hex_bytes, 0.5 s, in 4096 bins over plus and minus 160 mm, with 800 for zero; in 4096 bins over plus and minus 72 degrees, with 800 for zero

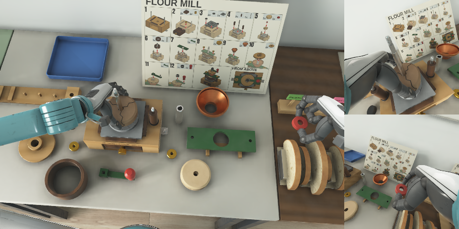R 304 660 280, -47 88 2, 7 1 100, 18, tips 17 23 107, 17 68 108, 7 45 65. L -134 778 371, 42 91 -3, -6 0 -100, 83, tips 15 3 125, 24 -95 126, 6 -95 125. Base. Camera 918, 1 91 42, 100 -2 0

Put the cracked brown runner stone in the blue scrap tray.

800800800800800800D8C80080080080080080080080080099980048F8008008004AE800800800800800800800800800800800800
